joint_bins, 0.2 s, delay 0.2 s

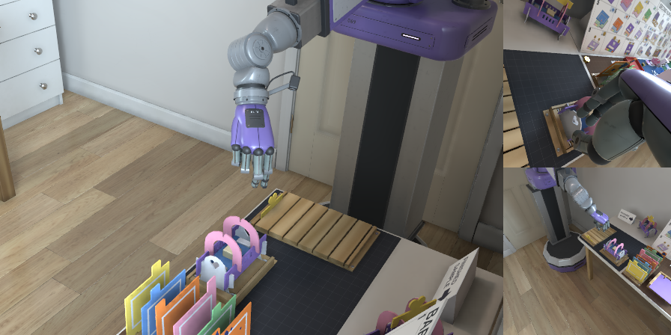R joints 5 75 52 33 -53 -62, 635 43 870, 0 -1 -100, 74 68 -1, 15, tips 15 33 122, 23 64 123, 6 62 123, -9 31 77, -18 32 69. Torso joints 705. Camera 1427 553 1494, -70 -47 -54, -58 81 5

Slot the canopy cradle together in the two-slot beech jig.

134 117 136 128 99 72 39 128 128 128 128 128 128 128 128 128 128 128 128 128 128 128 128
